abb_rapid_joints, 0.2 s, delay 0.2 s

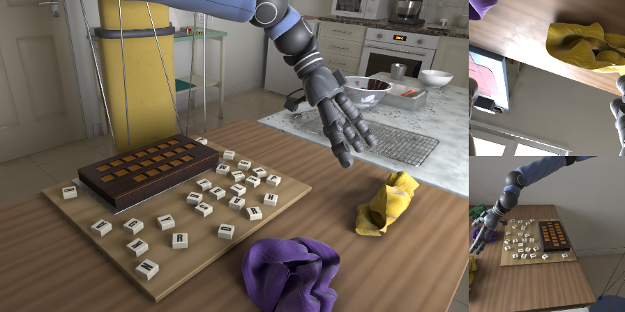R joints 64 28 -84 85 -37 -46 2, 993 -42 178, 68 10 -73, -35 91 -20, 152, tips 0 -92 177, 15 90 178, -15 90 178. Torso joints 885. Base. Camera 1334 -627 475, -69 56 -46, 61 79 4
MoveAbsJ [64.3,28.2,-84.0,84.9,-36.6,-46.4,1.9], vmax, fine, tool0;
g_MoveTo 152.3;
Set_thumb [0.0,-91.8,176.7];
Set_index [15.2,90.3,178.2];
Set_middle [-15.2,90.3,178.2];
Set_torso [885.2];
Set_base [0.0,0.0,0.0];

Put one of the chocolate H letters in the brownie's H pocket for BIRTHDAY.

MoveAbsJ [72.2,27.5,-92.0,83.0,-47.5,-31.2,7.6], vmax, fine, tool0;
Set_thumb [0.0,-91.7,176.7];
Set_index [15.2,90.1,178.2];
Set_middle [-15.2,90.1,178.2];
